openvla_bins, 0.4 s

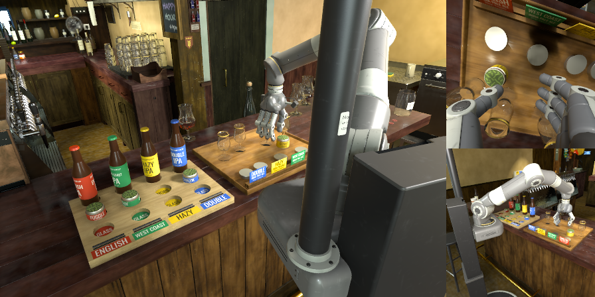R 218 -75 1260, 4 89 45, -69 35 -64, 69, tips 0 -47 176, 30 45 178, 0 45 178, -30 45 178. Base. Camera 622, -4 -89 -46

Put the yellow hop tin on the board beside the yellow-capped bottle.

165 118 155 128 131 131 114 128 128 128 128 128 128 128 128 128 128 128 128 128 128 128
